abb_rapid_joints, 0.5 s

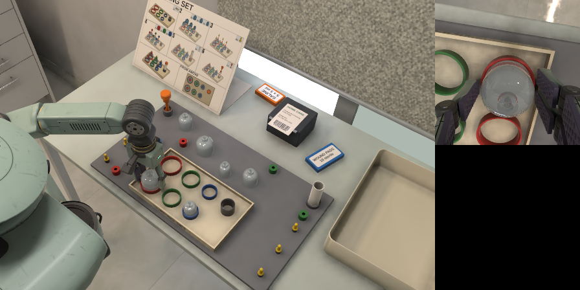R joints -81 104 62 136 60 98 113, 510 41 63, 0 0 -100, -10 100 0, 65. Torso joints 598. Base. Camera 59 -514 1044, 52 37 -77, 59 -81 0
MoveAbsJ [-80.7,104.1,61.9,136.0,59.9,98.3,113.4], vmax, fine, tool0;
g_MoveTo 64.7;
Set_torso [597.6];
Set_base [0.0,0.0,0.0];

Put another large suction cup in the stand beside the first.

MoveAbsJ [-76.5,107.4,59.6,128.0,57.1,101.4,114.9], vmax, fine, tool0;
g_MoveTo 70.6;
Set_base [-0.2,0.2,0.0];
